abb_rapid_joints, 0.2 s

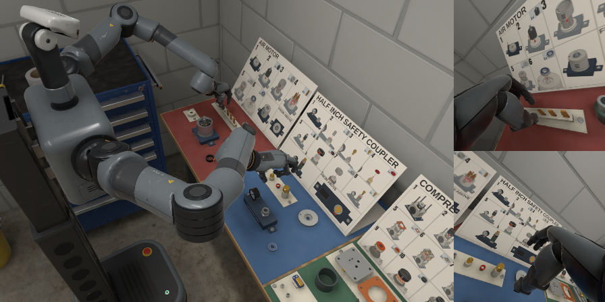R joints 82 94 -91 126 -146 58 -88, 555 -286 998, 33 -8 -94, 90 -26 34, 78, tips 17 -1 123, 28 94 125, 6 94 125, -13 40 67. L joints 96 55 -111 90 -126 57 -73, 648 203 912, 15 2 -99, -85 -51 -13, 9, tips 17 -29 124, 25 -64 125, 6 -44 75, -13 -40 67. Torso joints 673. Base. Camera 28 -845 1861, 36 60 -71, 86 -52 0
T_ROB_R: MoveAbsJ [82.3,94.1,-90.6,126.4,-146.3,57.6,-87.5], vmax, fine, tool0;
T_ROB_R: g_MoveTo 77.7;
T_ROB_R: Set_thumb [16.7,-0.6,123.4];
T_ROB_R: Set_index [27.9,93.7,124.8];
T_ROB_R: Set_middle [5.6,93.7,124.5];
T_ROB_R: Set_ring [-13.1,40.0,66.7];
T_ROB_L: MoveAbsJ [95.7,55.1,-111.2,89.8,-125.8,56.9,-73.5], vmax, fine, tool0;
T_ROB_L: g_MoveTo 8.5;
T_ROB_L: Set_thumb [16.8,-28.8,123.6];
T_ROB_L: Set_index [25.0,-63.7,124.7];
T_ROB_L: Set_middle [5.6,-44.0,75.1];
T_ROB_L: Set_ring [-13.1,-39.9,67.1];
Set_torso [673.0];
Set_base [0.0,0.0,0.0];

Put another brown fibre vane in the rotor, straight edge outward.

T_ROB_R: MoveAbsJ [82.3,94.2,-90.6,126.4,-146.4,57.6,-87.5], vmax, fine, tool0;
T_ROB_R: g_MoveTo 78.0;
T_ROB_R: Set_thumb [16.7,-1.0,123.4];
T_ROB_R: Set_index [28.0,93.8,124.8];
T_ROB_R: Set_middle [5.6,93.9,124.5];
T_ROB_R: Set_ring [-13.2,40.0,66.8];
T_ROB_L: MoveAbsJ [93.1,54.2,-112.0,87.1,-129.7,51.0,-75.0], vmax, fine, tool0;
T_ROB_L: g_MoveTo 8.8;
T_ROB_L: Set_thumb [16.3,-28.5,123.2];
T_ROB_L: Set_index [24.6,-63.9,124.8];
T_ROB_L: Set_middle [5.6,-44.0,75.2];
T_ROB_L: Set_ring [-13.3,-39.9,66.5];
